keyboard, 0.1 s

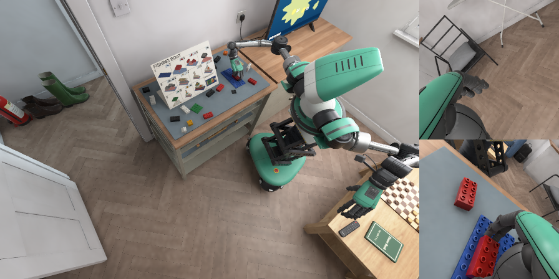R 249 1016 1077, -2 100 -1, 56 0 -83, 59, tips 15 7 124, 23 81 125, 6 82 124, -10 43 56, -22 42 51. L 605 789 139, 0 100 -1, 58 0 82, 96, tips 15 12 123, 21 -106 124, 4 -106 125, -13 -107 122, -28 -104 102. Base. Camera 1054, 4 88 46, 100 -4 0

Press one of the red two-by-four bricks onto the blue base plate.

R> z4 thumb 0 -2 0 index 0 2 0 middle 0 2 0
